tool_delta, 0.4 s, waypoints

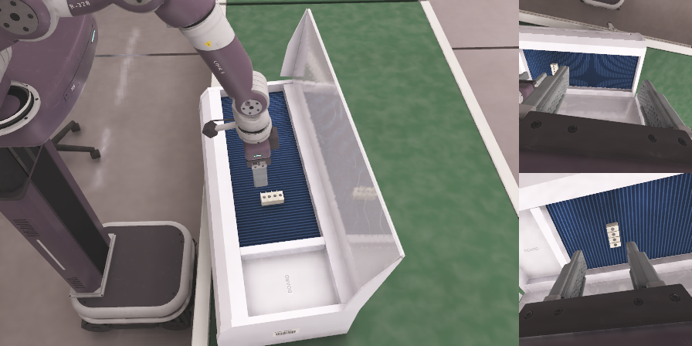R -9 733 565, 6 100 1, -13 0 99, 56. L -177 478 794, 0 100 0, -2 0 100, 94. Camera 1027, -1 80 60, 100 1 0

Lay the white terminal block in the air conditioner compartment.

R472515569500497498500 L500500500
